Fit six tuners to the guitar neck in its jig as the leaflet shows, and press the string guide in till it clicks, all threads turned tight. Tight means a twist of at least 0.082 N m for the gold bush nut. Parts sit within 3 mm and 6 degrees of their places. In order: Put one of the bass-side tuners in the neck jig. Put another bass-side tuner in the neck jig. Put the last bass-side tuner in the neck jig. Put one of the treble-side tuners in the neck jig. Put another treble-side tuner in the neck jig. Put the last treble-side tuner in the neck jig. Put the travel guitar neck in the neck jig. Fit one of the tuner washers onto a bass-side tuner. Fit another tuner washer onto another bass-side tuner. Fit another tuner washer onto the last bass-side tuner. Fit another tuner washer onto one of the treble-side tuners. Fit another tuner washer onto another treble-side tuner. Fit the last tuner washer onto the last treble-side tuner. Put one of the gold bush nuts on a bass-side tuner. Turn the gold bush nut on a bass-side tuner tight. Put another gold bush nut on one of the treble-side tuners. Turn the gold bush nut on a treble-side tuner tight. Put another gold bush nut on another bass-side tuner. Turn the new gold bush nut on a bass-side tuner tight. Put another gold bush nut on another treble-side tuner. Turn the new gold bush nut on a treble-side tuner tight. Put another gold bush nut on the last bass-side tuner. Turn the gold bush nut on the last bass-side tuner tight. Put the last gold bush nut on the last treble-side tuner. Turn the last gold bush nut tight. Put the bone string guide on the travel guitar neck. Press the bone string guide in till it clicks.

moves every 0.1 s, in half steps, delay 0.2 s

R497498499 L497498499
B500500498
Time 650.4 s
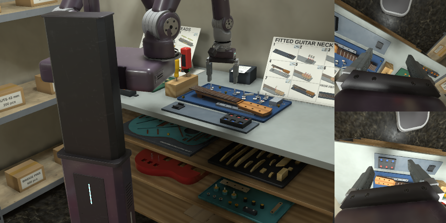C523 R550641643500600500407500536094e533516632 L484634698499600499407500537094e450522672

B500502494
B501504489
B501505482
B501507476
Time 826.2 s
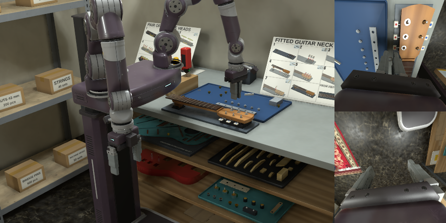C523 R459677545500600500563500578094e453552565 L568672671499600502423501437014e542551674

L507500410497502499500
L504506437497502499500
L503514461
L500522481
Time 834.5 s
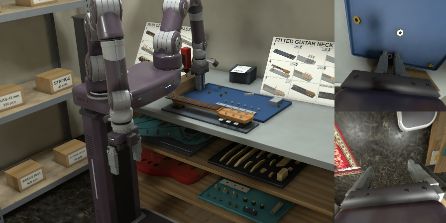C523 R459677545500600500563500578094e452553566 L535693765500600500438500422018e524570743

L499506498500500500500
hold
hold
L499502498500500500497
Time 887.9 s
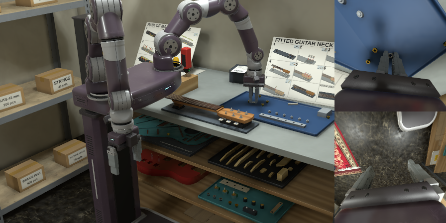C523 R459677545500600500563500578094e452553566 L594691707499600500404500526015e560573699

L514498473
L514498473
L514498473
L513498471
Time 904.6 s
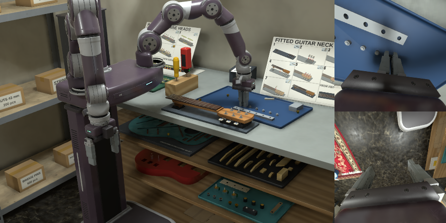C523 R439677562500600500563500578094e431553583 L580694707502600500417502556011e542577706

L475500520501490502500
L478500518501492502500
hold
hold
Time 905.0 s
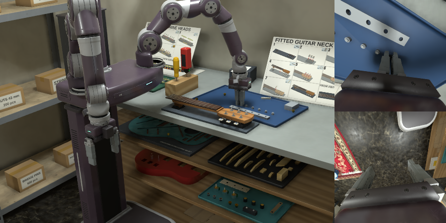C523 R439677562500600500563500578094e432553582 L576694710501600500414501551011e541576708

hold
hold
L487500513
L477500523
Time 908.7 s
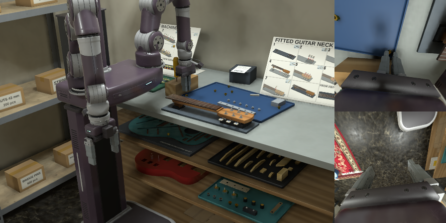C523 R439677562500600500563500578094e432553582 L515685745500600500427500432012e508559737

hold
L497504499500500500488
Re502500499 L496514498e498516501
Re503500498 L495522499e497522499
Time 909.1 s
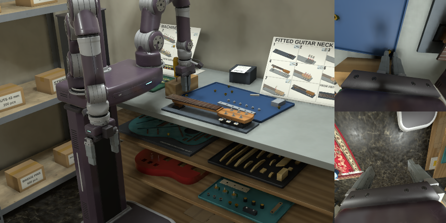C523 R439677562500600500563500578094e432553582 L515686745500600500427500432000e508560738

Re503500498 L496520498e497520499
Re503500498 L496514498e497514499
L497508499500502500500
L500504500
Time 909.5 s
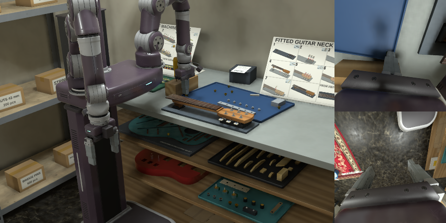C523 R439677562500600500563500578094e432553582 L514690745500600500427500432000e507564738

L500504500
L504502502
L508500505
L509502507
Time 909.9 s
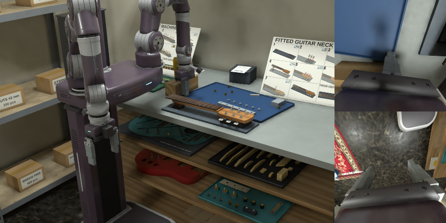C523 R439677562500600500563500578094e432553582 L515691745500600500426500432000e508565738

L509502507
L510502508e510502508
L511502507e511502510
Re501498497 L511502507e510502508
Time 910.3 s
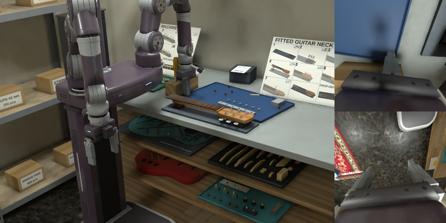C523 R438677562500600500563500578094e432552581 L516691746500600500426500432000e509565739

Re495504512 L511502507e510500506
L510500506e509502507
L509502507e508502505
L509500507e503502505
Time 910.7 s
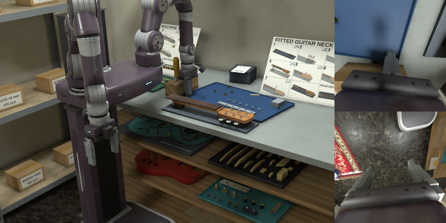C523 R438677562500600500563500578094e432553582 L519691747500600500426500432000e511565740

Re499502503 L507496503e505496504
L503486501e498488501
Re498500501 L497478499e495478496
Re498500501 L493470497e492474495
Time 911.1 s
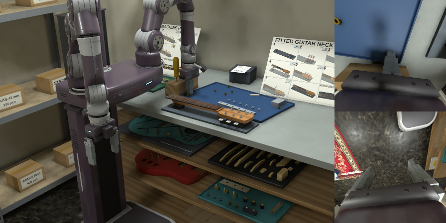C523 R439677562500600500563500578094e432553582 L520690748500600500426500432000e512564741

Re497500502 L490468494e489470493
Re498500504 L492474495e490476494
L496488498
hold
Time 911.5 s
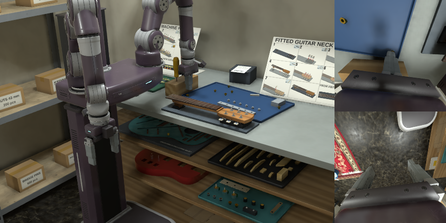C523 R439677562500600500563500578094e432553582 L519684747500600500426500433000e510558739

hold
hold
L493510497
L489522493500498500500e499522503
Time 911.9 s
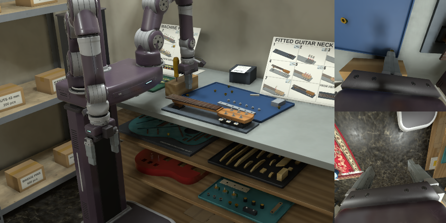C523 R439677562500600500563500578094e432553583 L519684747500600500426500433000e510558739

Re501500497 L489526493e495526499
Re505496492 L489522493e490524494
Re505498492 L492516495e493516497
L495510496e496512498
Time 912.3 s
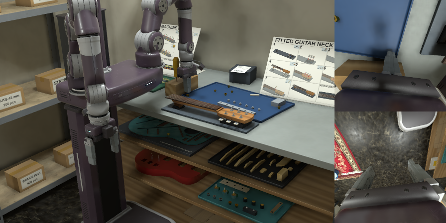C523 R439677562500600499563500578094e432553582 L517689746500600500427500432000e510562739

Re500500500 L497506499e497508499
L498506501
L501504502
L505502504
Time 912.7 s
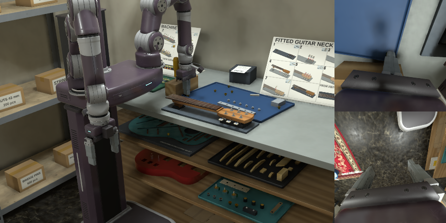C523 R439677562500600500563500578094e432553582 L516691746500600500427500432000e509565739

L508502505
L510502506
L511502507e510502508
Re500502500 L511502507e514502512
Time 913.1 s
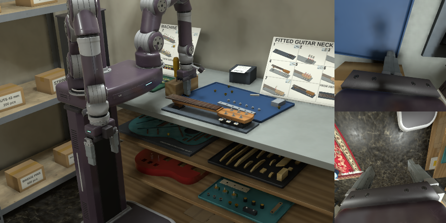C523 R438677562500600500563500578094e432553582 L517691746500600500427500432000e510565739

L511502507500500500500e512502509
L509502507e506502506
L511502507e506502506
Re499500498 L512502509e510502508
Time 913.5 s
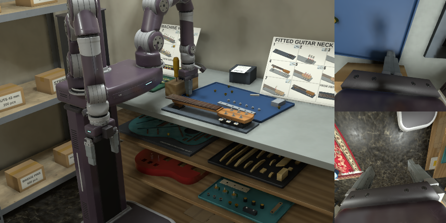C523 R439677562500600500563500578094e432553582 L519691747499600499427499432000e512565741

L511504507e507504508
Re498500504 L510502506e509502507
Re498500504 L505496504e508498505
Re498500504 L501488502e501490502
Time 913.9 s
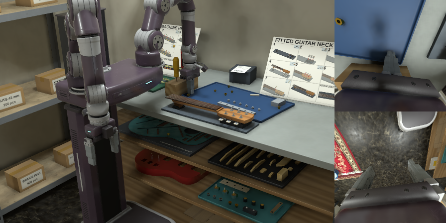C523 R439677562500600500563500578094e432553582 L522691749500600500427500432000e514565742

L495480499e490482494
Re499500503 L492474498e486476492
Re497500502 L486470497e484472493
Re497500502 L486472497e485472495
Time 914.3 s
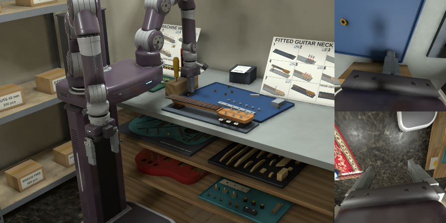C523 R439677562500600500563500578094e432553583 L521688749500600500427500432000e513561742

L490482499
hold
hold
hold
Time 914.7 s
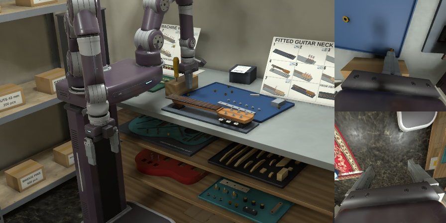C523 R439677562500600500563500578094e431553583 L519684749500600500427500432000e511557741

hold
L500494493503512501521
L503490486505524504500e496492470
Re501498495 L506484483509536507500e490494448
Re505496488 L507482477510546508500e483494436
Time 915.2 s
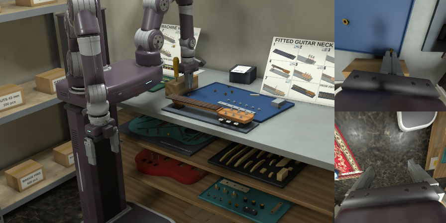C523 R439677562500600499563500578094e431553584 L520683747499600501421500439021e511557738

L508478474511552510500
L507478473510554513500
L510478473508554514500
L510480473506554515500
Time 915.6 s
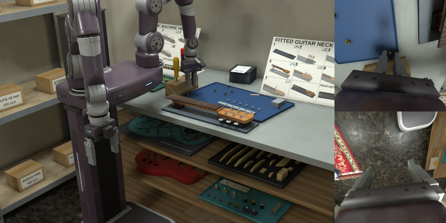C523 R439677562500600500563500578094e432553582 L521678742494599511404497472021e507555724

L508480474506552515500
L508480474506552515500
L509480472506552518500
L509480472505552520500e518486471
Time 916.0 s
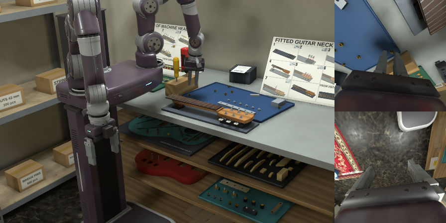C523 R439677562500600500563500578094e432553582 L523674737489597520402487511021e507553716

Re500502500 L508480474503552521500e525486476
L508480474503552521500e517488474
L508480474503550524500
L508478474503550524500
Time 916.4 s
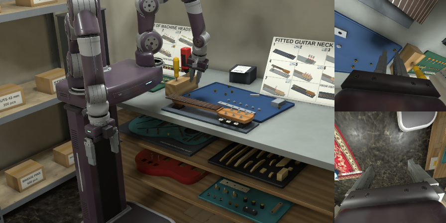C523 R439677562500600500563500578094e432553582 L525670731484594530417471547021e511550709

L506482478501550525500
L504488484500548528500
L502496492501546530500
L500502500501548530500
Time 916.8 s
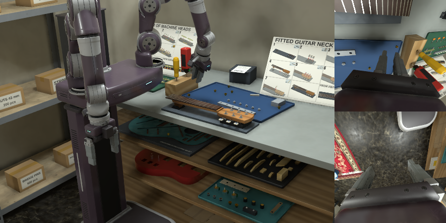C523 R439677562500600500563500578094e432553582 L527666726479590538447457573021e514549703

L496510509499546529500
L493518516500546531500
L492522521500546531500
L491524524498544532500
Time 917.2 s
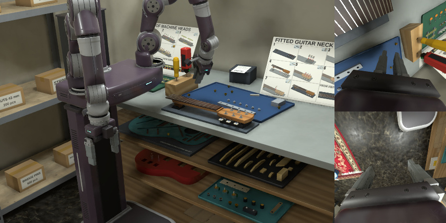C523 R439677562500600500563500578094e432553582 L527668727474585546486449585021e520553701

L489524525497544534500
L489524525498544536500
L491524524498542536500
L490524522496540537500
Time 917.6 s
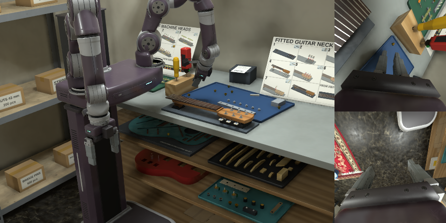C523 R439677562500600500563500578094e432553582 L525673732470578554528453584021e528560701

L490524522496540537500
L491524524495540538500
L491524524495538538500
L490524522495536538500
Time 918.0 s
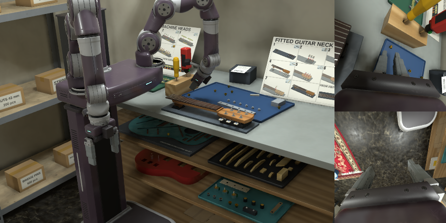C523 R439677562500600500563500578094e432553582 L523679737465571561564469571021e535569702

L492522521495532535500
L492518518495528531500
L494512513495520524500
L496508509498514515500
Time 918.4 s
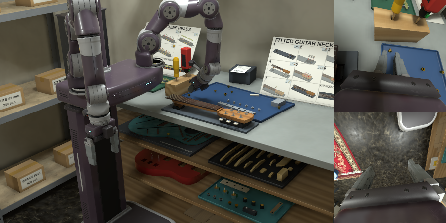C523 R439677562500600500563500578094e432553582 L522684742463564567584493554021e541578703

L497504507498508508500
L497500502499502503500
hold
hold
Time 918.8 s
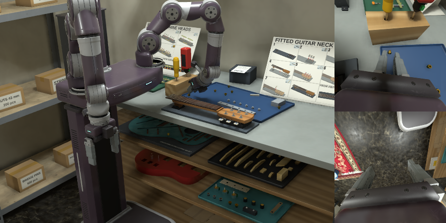C523 R439677562500600500563500578094e432553582 L521685743462562569588500548021e542580703

L493506511
L487512522
L487514522
L490512515
L491512512
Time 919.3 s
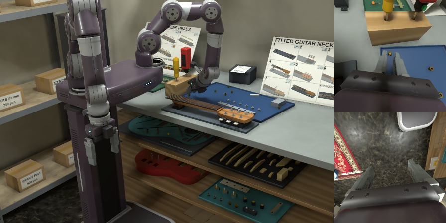C523 R439677562500600500563500578094e432553582 L520687746462562569588500548021e542582706

L491512512
L493510511
L493510511
hold
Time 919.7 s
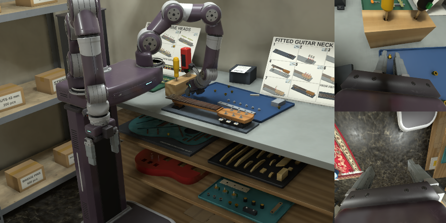C523 R439677562500600500563500578094e432553582 L518690748462562569588500548021e543585709

hold
hold
L498500501502500499488
L498500501
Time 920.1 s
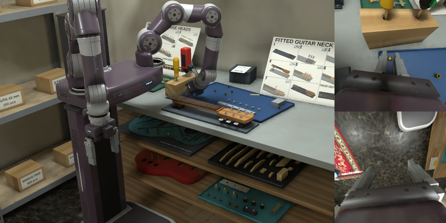C523 R439677562500600500563500578094e432553582 L517691749462562569588500548021e543586710

hold
hold
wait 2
L502474499497500499500
L511448496495500496500
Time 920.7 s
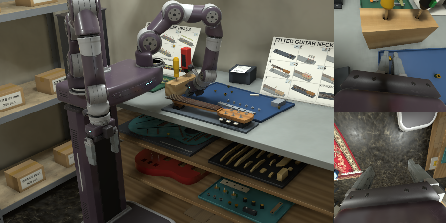C523 R439677562500600500563500578094e432553582 L518691749462561569588499548013e543587709

L532440488489498490500
L555446479485498486500
L572462473481496483500
L582482470477496481500
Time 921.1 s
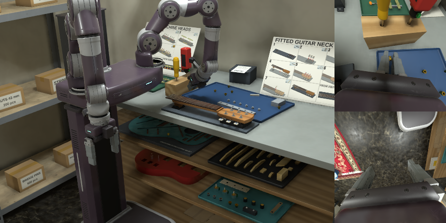C523 R439677562500600500563500578094e432553582 L524680747466569564587497549013e537571709

L587494469473496479500
L588500468473496479500
L586502468473496479500
L586502468473496479500
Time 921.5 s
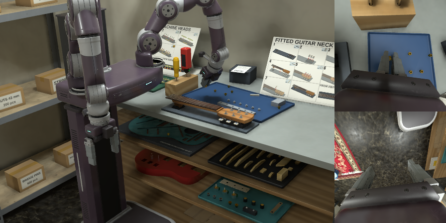C523 R439677562500600500563500578094e432553582 L542678739475583550585494552013e535564709

L586502468473496479500
L587502467473496479500
L587500467473496479500
L587500467473496479500
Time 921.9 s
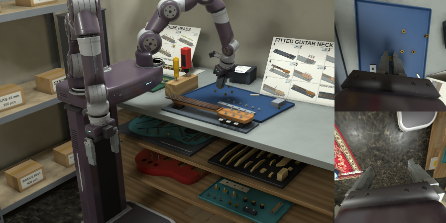C523 R439677562500600500563500578094e432553582 L561679732487594532582492556013e537563710

L587500467472496477500
L586498468472496480500
L587498467472496480500
L587498467472494480500
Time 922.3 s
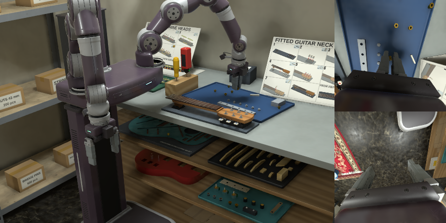C523 R439677562500600500563500578094e432553582 L580679724500599513579492561013e539565712

L587498467472494480500
L586496468472496480500
L584496466472496480500
L583496467473496481500
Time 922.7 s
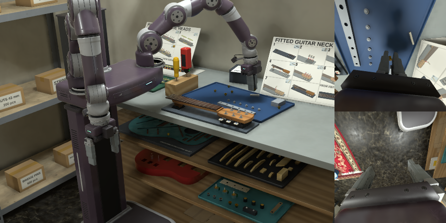C523 R439677562500600500563500578094e432553582 L598679717512599494576495565013e543572714

L575496469474496483500
L562498475477496486500
L545504482484496489500
L531508489488498491500
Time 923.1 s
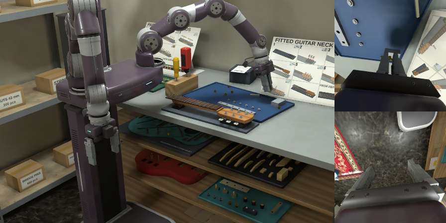C523 R439677562500600500563500578094e432553582 L614679710523594477573499568013e548580716

L518504494
hold
hold
L497498499
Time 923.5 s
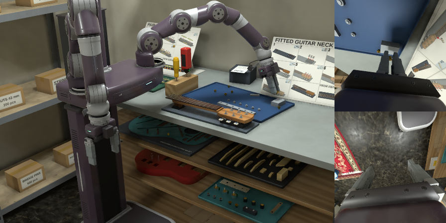C523 R439677562500600500563500578094e432553582 L619680709527592472572500569013e549584716

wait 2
L497510499
L496522498
L497526495
L498522497
